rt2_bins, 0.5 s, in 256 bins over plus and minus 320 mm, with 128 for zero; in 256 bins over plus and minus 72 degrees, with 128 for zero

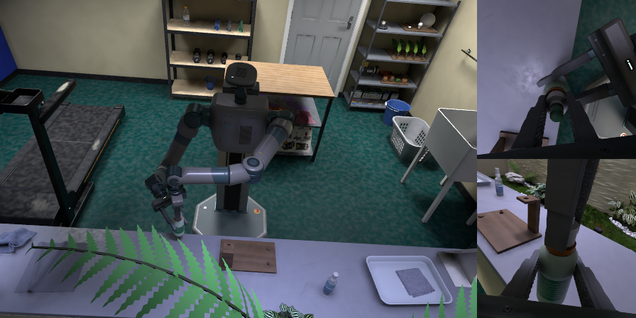R 560 -254 129, 69 61 -38, 67 -75 0, 53. L 552 -263 195, 0 -1 -100, -95 -32 0, 32. Base. Camera 1502 -27 1388, -76 2 -65, -3 100 7

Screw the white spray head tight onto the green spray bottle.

0 128 128 128 128 128 128 170 128 128 128 128 127 25 210 128 128 128
